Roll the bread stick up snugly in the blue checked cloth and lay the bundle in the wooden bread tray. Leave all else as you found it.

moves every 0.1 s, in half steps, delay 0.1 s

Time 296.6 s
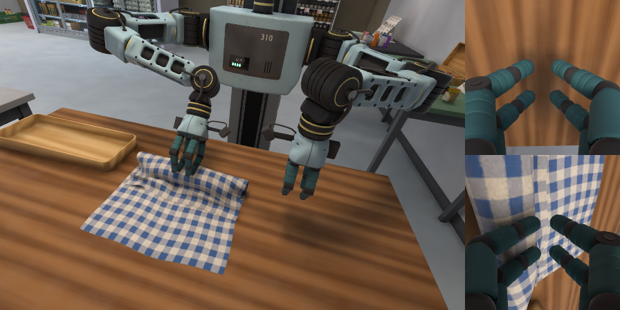C537 R479597361483581444477441422005t518491628i519512630m481512630r481492628e421535424 L542585340500600500527500596016t519516631i519484631m481484631r481516631e607539378

R481514443t500493503i500502501m500502501r500493503
R481516443t500493504m500503502r500493504
R482516447
R480516448i500501501
R480518448t500494502i500499500m500499500r500494502
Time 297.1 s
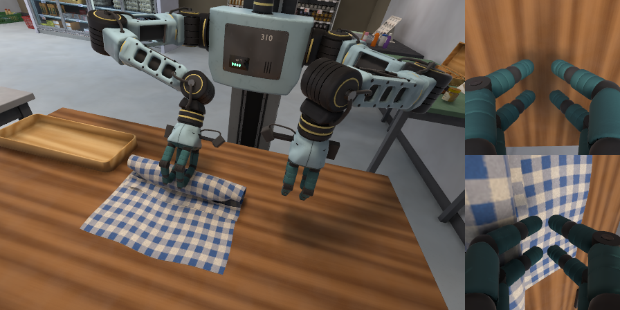C537 R476597351483582445477442422006t518492629i519514630m481513631r481492629e423536422 L542585339500600500527500596016t519516631i519484631m481484631r481516631e607539378

R479518446t500496501r500496501
R481522445i500498500r500498501
R482522447
R484520453
R485520456
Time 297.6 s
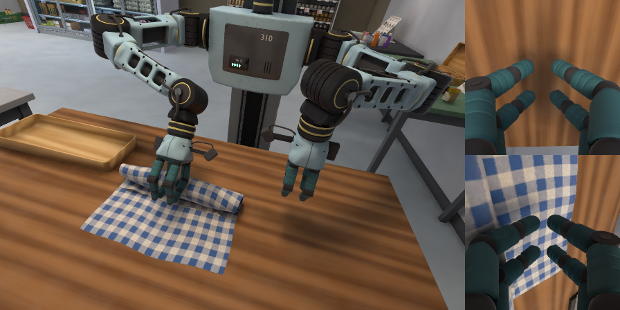C537 R472599339483582446476443421006t518490630i519512631m481512631r481490630e426537419 L542585339500600500527500596016t519516631i519484631m481484631r481516631e607539378

R486520460m500499500
R489518468t500498501
R492514482
hold
hold
